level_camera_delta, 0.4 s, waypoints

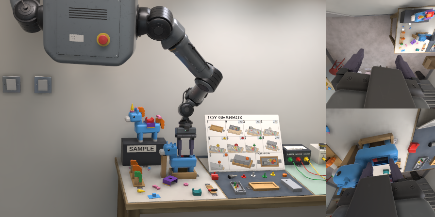R 150 713 1934, 5 97 -25, 98 0 21, 49. L -356 247 1919, 0 100 0, 100 0 -3, 94. Base. Camera 838, 1 25 97, 100 -6 0

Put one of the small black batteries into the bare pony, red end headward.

R500499499498500499464 L500500500500500500500 B500500500
